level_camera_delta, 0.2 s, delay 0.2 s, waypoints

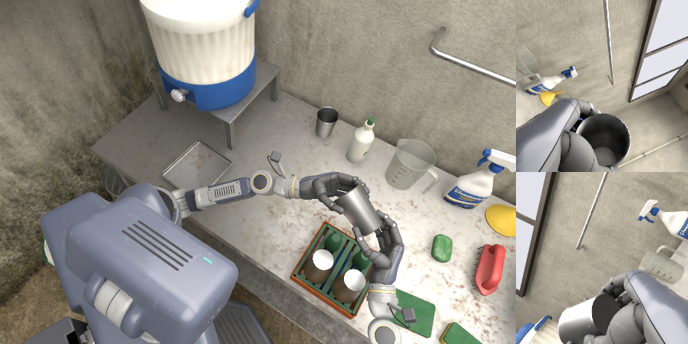R 265 719 299, -54 -27 79, 83 -1 56, 53, tips 16 13 124, 21 81 125, 4 80 125, -12 74 122, -27 76 109. L 228 701 350, 53 -34 -78, -83 0 -56, 64, tips 15 -9 124, 22 -88 125, 4 -88 125, -13 -84 121, -27 -84 109. Base. Camera 1009, 1 85 52, 100 -1 0

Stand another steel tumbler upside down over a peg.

R499500501499500500485t502532493i499481497m501489498r500500500l500500500 L494501507500501501510t500506500i500494500m500494500r500495500l500495500 B500500500
